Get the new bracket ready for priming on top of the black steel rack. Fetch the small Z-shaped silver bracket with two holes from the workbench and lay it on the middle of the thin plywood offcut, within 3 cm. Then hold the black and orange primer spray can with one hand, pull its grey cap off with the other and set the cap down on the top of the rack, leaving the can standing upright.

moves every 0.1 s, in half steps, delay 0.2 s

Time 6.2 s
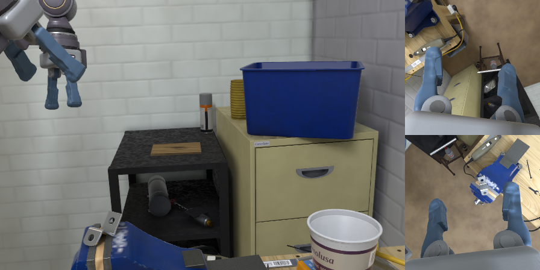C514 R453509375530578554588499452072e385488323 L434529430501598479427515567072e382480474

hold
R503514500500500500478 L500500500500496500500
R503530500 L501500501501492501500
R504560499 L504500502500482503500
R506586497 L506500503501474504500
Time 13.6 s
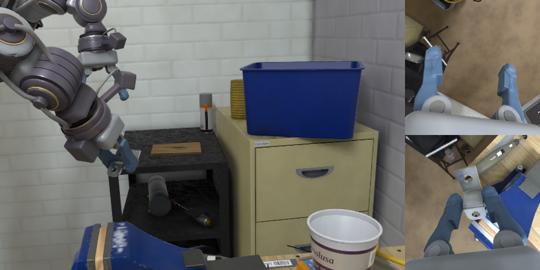C514 R467547403527578556590500457024e405503335 L448531456511598481414500450072e391483496

B524550519
B525553521
B526556522
B528559523
B529561523
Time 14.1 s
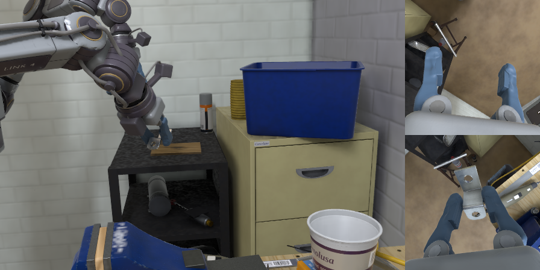C514 R477547440523578558593500464024e420503368 L454531492513598482417500444072e395483527

B530563524
B530564525
B531565525
B531566525
B531566526
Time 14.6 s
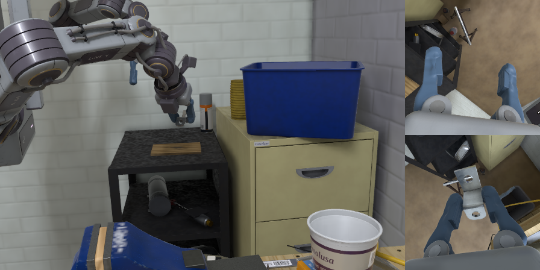C514 R486547488517578560596500472024e436503411 L458531537514598483423500436072e396483567

B531566526
B531566525
B531565525
B530563525
B529562524
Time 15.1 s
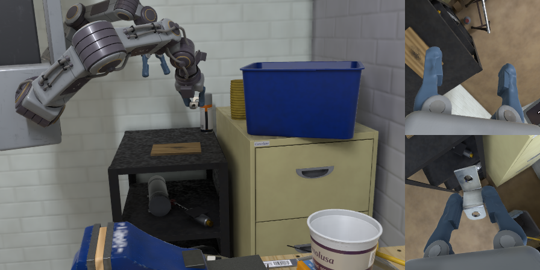C514 R491547540511578561598500482024e449503458 L458531586516598484430500429072e393483610

B529560523
B528558522
B526555522
B525552521
B523549519
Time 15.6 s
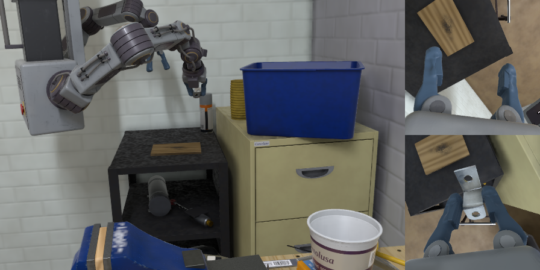C514 R491547589506578562600500491024e456503503 L454531632517598486436500423072e387483649

B522546517
B520542516
B518538515
B516533513
B515529511
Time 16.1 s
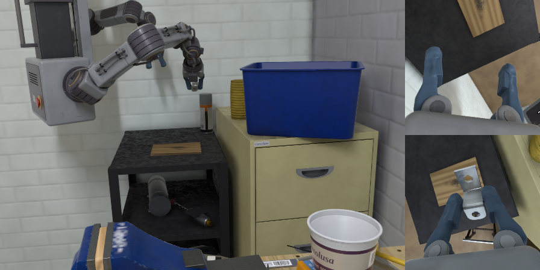C514 R487547627501578562600500498024e459503539 L448531667518598487442500419072e380483679

B512524510
B510520508
B507515506
B505510504
B503505502
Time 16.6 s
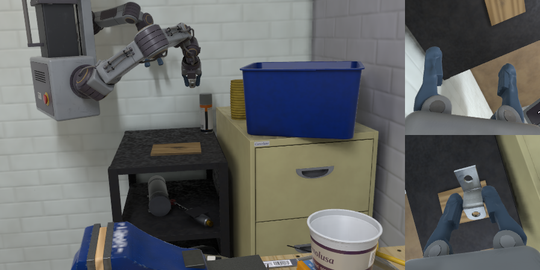C514 R484547649498578562600500502024e460503560 L443531687519598488445500416072e375483697

hold
hold
hold
hold
hold
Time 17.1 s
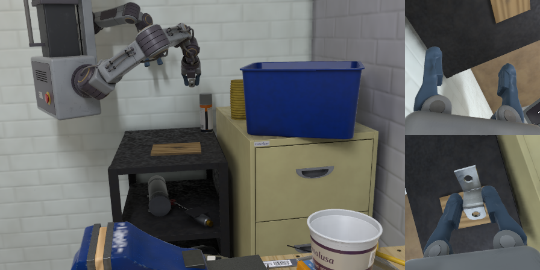C514 R484547652498578562600500503024e460503563 L442531691519598488446500416072e374483700

R499506499 L509510497499496499500
R494514497 L519522493497494494500
R489528494500498500500 L539544485495486491500
R483542491500496500500 L556566480492480486500
R478560488500494500500 L574584476489472480500
R472574485500492500500 L583596474489468474500
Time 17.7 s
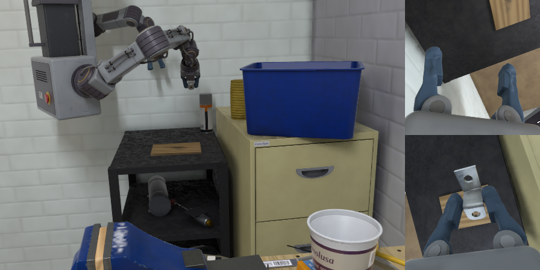C514 R482550652498578562600500504024e460504563 L446536689522597488451500413072e375486702

R468584484500492500500 L587600475489466471500
R465590481500492500500 L585602477491464470500
R465590481500492500500 L583600482491464467500
R465590481500492500500 L577596485492464466500
R467588482500492500500 L568590490494464464500
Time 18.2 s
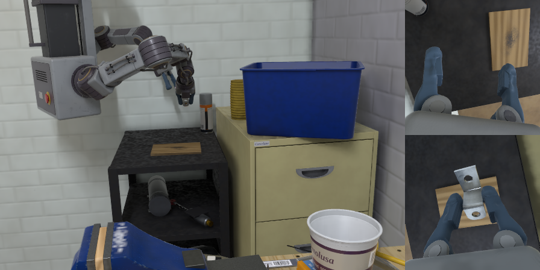C514 R476568649495578562600500509024e462511559 L464557684542590489473501404072e385499709

R469584485500494500500 L561584497495464463500
R473580487500494500500 L554578504498466463500
R478574488 L545572510501468463500
R480568491500496500500 L538564517502468462500
R482564492500496500500 L529556522504468460500
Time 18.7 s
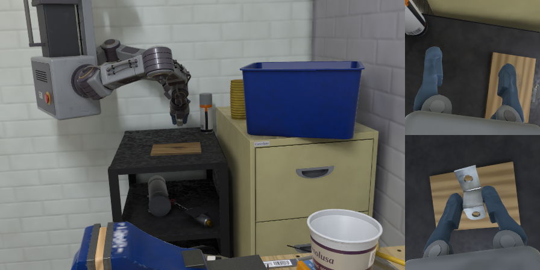C514 R469586645491578562599500514024e464519557 L478576683565576500499501400072e393514710

R486558497 L519548529505468462500
R489552497 L509542536507470461500
R492548500500498500500 L499534542509470461500
R494542503 L492528546511472459500
R496538504 L487524551512472461500
